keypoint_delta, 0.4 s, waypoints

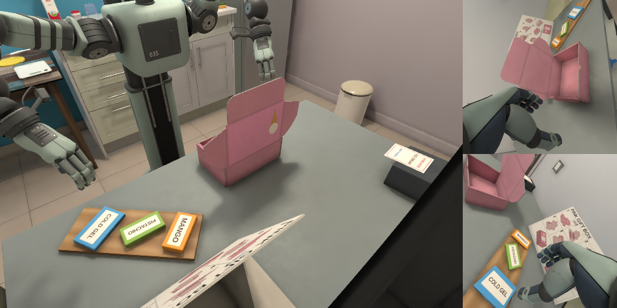R -324 365 376, 0 100 1, 93 0 -38, 59, tips 12 3 104, 17 75 105, 3 75 105, -10 76 103. L 93 358 786, 18 98 -1, -2 1 100, 60, tips 12 -3 104, 18 -76 105, 4 -76 105, -11 -76 102. Base. Camera 1379, -2 65 76, 100 3 0

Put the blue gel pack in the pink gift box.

R496504495497500503505500499t500500500i500500500m500500500r500500500 L496500495502500505502501496t500500500i500500500m500500500r500500500 B500500500
